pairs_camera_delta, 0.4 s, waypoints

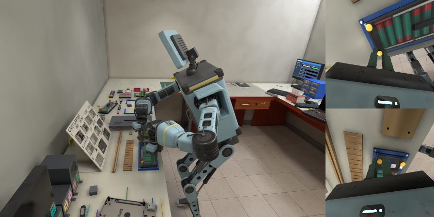R -136 198 1275, -3 93 37, 88 -15 45, 14. L -47 287 1075, -4 92 38, 45 -32 83, 14. Base. Camera 1530, 4 -92 -39

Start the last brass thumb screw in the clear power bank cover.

R: position x=-2 y=+1 z=+1 rotation rx=+1.4 ry=-23.8 rz=-9.1 grip=+15 | L: position x=+0 y=+0 z=+0 rotation rx=+0.9 ry=-23.0 rz=-9.8 grip=+15 | base forward=+0 left=+0 turn_left=+0.0
